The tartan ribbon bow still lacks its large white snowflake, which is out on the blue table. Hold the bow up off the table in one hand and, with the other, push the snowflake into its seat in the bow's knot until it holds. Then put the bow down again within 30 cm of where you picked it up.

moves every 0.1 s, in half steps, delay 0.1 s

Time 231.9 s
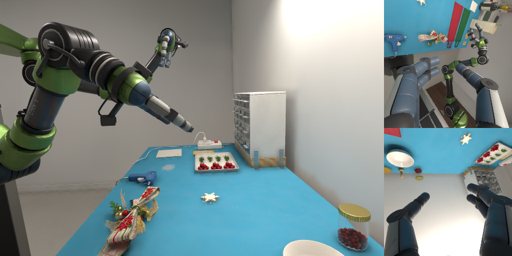C510 R489516361564561546453483587072t500455646i512544646m488544646e383535373 L473468460488572432512433427029t500524646i512478647m488478647e412496510

R569536581470480525500t500504499
R570538592467478527500t500504499i500497500m500497500
R561536596467478527500t500502500
R553532597467476527500
R541526596466476525500
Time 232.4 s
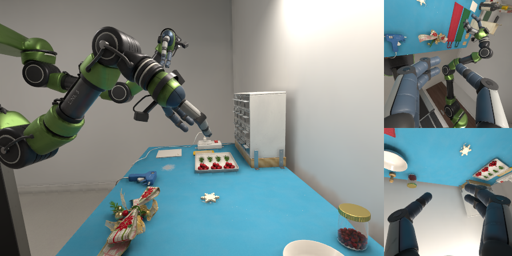C510 R499522372550575542446489583063t500460645i512540646m488540646e393526381 L474468460488572432512433427029t500524646i512478647m488478647e412496510

R535522597465474524500
R526520598465474524500
R519516599464474522500
R512512598466474521500
R507508596466474521500
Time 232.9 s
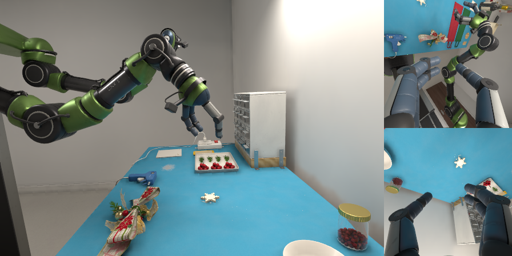C510 R507528391529591530433497574062t500460646i512539646m488539646e402514394 L473468460488572432512433427029t500524646i512478647m488478647e412496510

R501506595466472521500
R496502593465472519500
R491498592465472519500
R487496585467474518500
R488494561475480513500
